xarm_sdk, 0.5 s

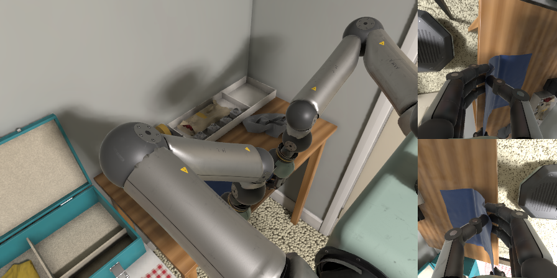R 421 -154 106, 27 0 -96, -96 -1 -27, 0, tips 0 -6 142, 23 4 145, 0 9 146, -23 5 145. L 413 61 106, 30 1 -95, 95 2 30, 0, tips 0 6 142, 23 -5 145, 0 -10 146, -23 -6 145. Base. Camera 96 406 886, 53 -49 -69, -70 -72 -3
right.set_servo_cartesian([421.4, -153.6, 106.3, -164.1, 0.1, -89.2])
right.set_gripper_position(0)
right.move_thumb(0.0, -6.5, 141.7)
right.move_index(23.0, 4.0, 144.5)
right.move_middle(0.0, 9.3, 146.1)
right.move_ring(-23.0, 5.3, 144.5)
left.set_servo_cartesian([413.1, 60.6, 106.2, 162.6, -0.1, 91.2])
left.set_gripper_position(0)
left.move_thumb(0.0, 6.4, 142.4)
left.move_index(23.0, -5.1, 144.7)
left.move_middle(0.0, -9.6, 146.5)
left.move_ring(-23.0, -5.7, 144.7)
base.move(0.0, 0.0, 0.0)

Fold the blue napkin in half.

right.set_servo_cartesian([435.6, -153.7, 129.5, -170.7, -0.3, -89.2])
right.move_thumb(0.0, -5.2, 140.8)
right.move_index(23.0, 3.9, 144.5)
right.move_middle(0.0, 5.4, 144.6)
right.move_ring(-23.0, 5.1, 144.5)
left.set_servo_cartesian([426.3, 60.4, 128.9, 168.7, -0.1, 91.2])
left.move_thumb(0.0, 2.8, 141.0)
left.move_index(23.0, -5.8, 144.7)
left.move_middle(0.0, -5.2, 144.7)
left.move_ring(-23.0, -5.5, 144.6)
base.move(-0.1, 0.0, 0.0)
